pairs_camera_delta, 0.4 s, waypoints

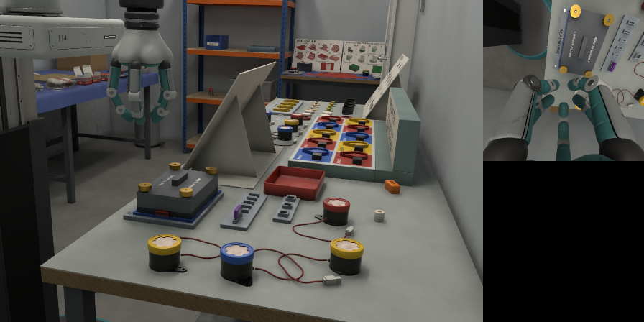R -179 -86 870, -4 96 27, 53 25 -81, 34, tips 0 -25 147, 24 -7 146, 14 20 147, -14 20 147, -23 -7 146. Base. Camera 1168, 4 -96 -28

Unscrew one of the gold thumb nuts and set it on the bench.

position x=-3 y=+74 z=+21 rotation rx=-0.3 ry=+6.7 rz=+2.0 grip=+1 thumb thumb_x=+0 thumb_y=+0 thumb_z=+0 index index_x=+0 index_y=+0 index_z=+0 middle middle_x=+0 middle_y=+0 middle_z=+0 ring ring_x=+0 ring_y=+0 ring_z=+0 little little_x=+0 little_y=+0 little_z=+0
